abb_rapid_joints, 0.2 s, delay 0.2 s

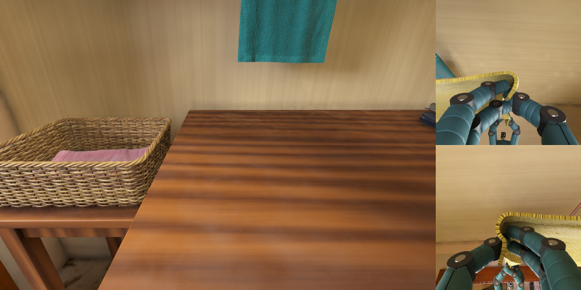R joints 120 40 -6 88 -126 79 17, 588 -56 1463, 77 63 -1, 0 -1 -100, 0, tips 0 -6 146, 12 5 147, -12 6 147. L joints 125 73 -35 88 -93 55 18, 582 140 1467, 77 -64 0, 0 0 100, 0, tips 0 2 145, 12 -7 147, -12 5 142. Torso joints 397. Base. Head 0 24. Camera 190 0 957, 91 0 -41, 0 -100 0
T_ROB_R: MoveAbsJ [119.6,40.3,-6.3,88.2,-126.2,79.2,16.8], vmax, fine, tool0;
T_ROB_R: g_MoveTo 0.0;
T_ROB_R: Set_thumb [0.0,-6.4,145.6];
T_ROB_R: Set_index [11.5,4.5,146.6];
T_ROB_R: Set_middle [-11.5,5.6,147.4];
T_ROB_L: MoveAbsJ [125.4,72.6,-34.9,88.0,-92.6,55.0,17.9], vmax, fine, tool0;
T_ROB_L: g_MoveTo 0.0;
T_ROB_L: Set_thumb [0.0,2.2,144.9];
T_ROB_L: Set_index [11.5,-6.7,147.3];
T_ROB_L: Set_middle [-11.5,4.8,142.1];
Set_torso [396.7];
Set_base [0.0,0.0,0.0];
Set_head [0.1,24.0];

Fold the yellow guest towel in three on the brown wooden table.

T_ROB_R: MoveAbsJ [114.6,42.2,-3.4,93.9,-123.6,83.9,19.9], vmax, fine, tool0;
T_ROB_R: Set_thumb [0.0,19.8,129.2];
T_ROB_R: Set_index [11.5,-15.4,135.7];
T_ROB_R: Set_middle [-11.5,-16.4,135.2];
T_ROB_L: MoveAbsJ [123.5,73.6,-36.5,94.6,-94.7,55.0,26.4], vmax, fine, tool0;
T_ROB_L: Set_thumb [0.0,-21.5,129.6];
T_ROB_L: Set_index [11.5,16.1,135.7];
T_ROB_L: Set_middle [-11.5,12.9,137.0];
Set_torso [395.8];
